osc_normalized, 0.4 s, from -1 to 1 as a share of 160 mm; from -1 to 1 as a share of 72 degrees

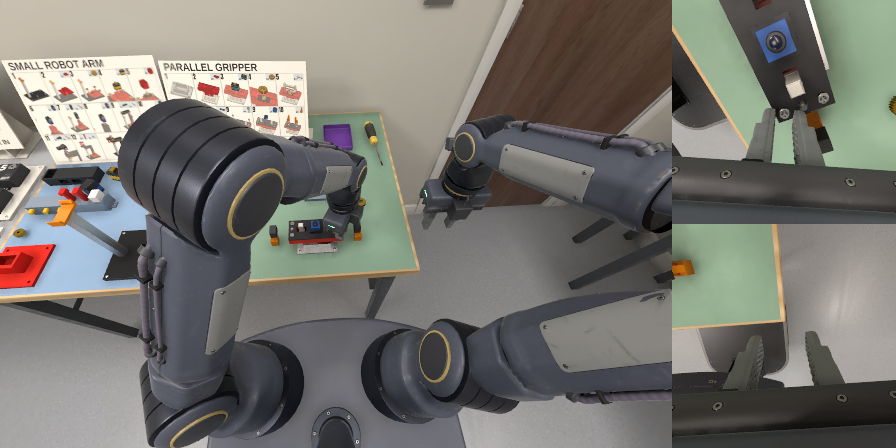R 337 -249 172, 0 0 -100, 0 -100 0, 40. L 384 -45 78, 0 0 -100, 89 -46 0, 16. Base. Head -4 58. Camera 41 -6 670, 53 -4 -85, -7 -100 0

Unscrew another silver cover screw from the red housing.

[0.000, 0.000, 0.000, 0.000, 0.000, 0.000, 0.27, -0.016, 0.015, -0.006, 0.001, 0.002, -0.436, 0.71, 0.000, 0.000, 0.000, 0.000, 0.000]
